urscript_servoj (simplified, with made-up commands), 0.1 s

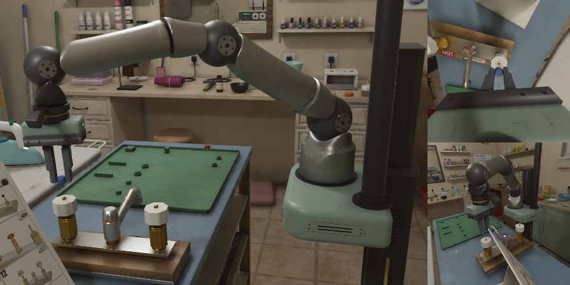R joints -39 50 0 48 0 81 -70, 567 428 189, 0 0 -100, 95 33 0, 19. Torso joints 526. Base. Camera 48 1176 538, 24 -92 -32, -97 -24 -3
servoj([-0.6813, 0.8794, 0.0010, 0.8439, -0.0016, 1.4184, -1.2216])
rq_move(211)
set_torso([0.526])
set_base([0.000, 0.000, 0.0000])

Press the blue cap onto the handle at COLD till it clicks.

servoj([-0.6813, 0.8806, 0.0013, 0.8415, -0.0014, 1.4181, -1.2217])
rq_move(230)
